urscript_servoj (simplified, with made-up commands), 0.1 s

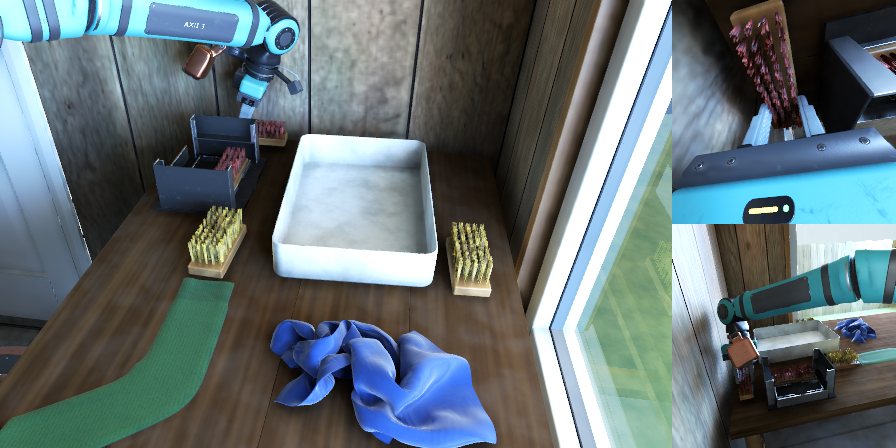R joints -7 16 90 15 87 -134, 747 146 58, -26 22 -94, -66 -75 0, 37. Base. Camera 264 -859 587, 48 65 -59, 81 -58 3
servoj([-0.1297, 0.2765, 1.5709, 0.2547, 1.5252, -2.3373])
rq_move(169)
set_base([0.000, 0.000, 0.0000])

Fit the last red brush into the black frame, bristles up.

servoj([-0.1262, 0.2538, 1.4964, 0.2615, 1.6127, -2.2825])
rq_move(254)
set_base([0.000, 0.000, 0.0001])
